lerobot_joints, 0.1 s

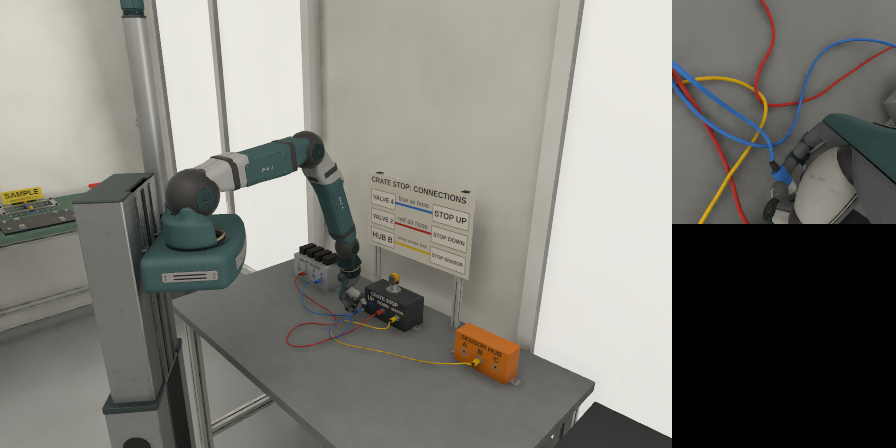R joints -41 75 85 10 -96, 483 316 851, 55 -32 -77, -49 62 -61, 3, tips 17 34 107, 18 58 108, 7 45 62. Torso joints 869. Base. Camera 276 -1020 1625, 9 94 -33, 100 -10 -1
{"j1.pos": -40.6, "j2.pos": 75.0, "j3.pos": 84.8, "j4.pos": 9.7, "j5.pos": -95.8, "grip.pos": 3, "thumb_x.pos": 17.5, "thumb_y.pos": 33.6, "thumb_z.pos": 106.5, "index_x.pos": 18.2, "index_y.pos": 57.8, "index_z.pos": 108.5, "middle_x.pos": 6.7, "middle_y.pos": 45.1, "middle_z.pos": 62.4, "t1.pos": 868.5, "forward.pos": 0.0, "left.pos": 0.0, "turn_left.pos": 0.0}

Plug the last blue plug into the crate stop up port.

{"j1.pos": -40.6, "j2.pos": 74.8, "j3.pos": 85.7, "j4.pos": 6.9, "j5.pos": -94.7, "grip.pos": 0, "thumb_x.pos": 17.9, "thumb_y.pos": 37.1, "thumb_z.pos": 104.8, "index_x.pos": 19.0, "index_y.pos": 52.5, "index_z.pos": 106.1, "middle_x.pos": 6.7, "middle_y.pos": 45.1, "middle_z.pos": 62.3, "t1.pos": 868.5, "forward.pos": 0.1, "left.pos": 0.0, "turn_left.pos": 0.0}
